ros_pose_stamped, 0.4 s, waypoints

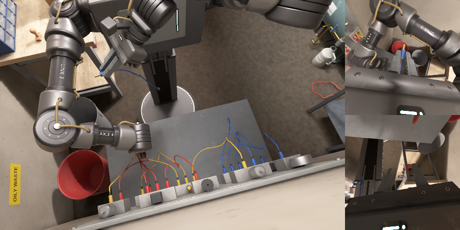R 361 -193 201, -53 -20 -82, 38 -93 -2, 45. L 320 -160 619, 20 -76 -62, -97 -26 0, 10. Base. Camera 649 -33 1078, -33 4 -94, 22 97 -4
right_pose: {position: {x: 0.3605, y: -0.1928, z: 0.2015}, orientation: {x: 0.937, y: 0.187, z: -0.293, w: 0.048}}
right_gripper: {position: 0.0450}
left_pose: {position: {x: 0.3196, y: -0.1599, z: 0.6190}, orientation: {x: 0.715, y: -0.547, z: 0.346, w: 0.266}}
left_gripper: {position: 0.0104}
base: {forward: 0.0000, left: 0.0000, turn_left: 0.000}

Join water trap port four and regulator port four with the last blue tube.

right_pose: {position: {x: 0.3601, y: -0.0942, z: 0.1782}, orientation: {x: 0.914, y: 0.080, z: -0.396, w: 0.035}}
left_pose: {position: {x: 0.3212, y: -0.1605, z: 0.6195}, orientation: {x: 0.714, y: -0.547, z: 0.345, w: 0.267}}
left_gripper: {position: 0.0005}
base: {forward: 0.0002, left: 0.0000, turn_left: 0.000}
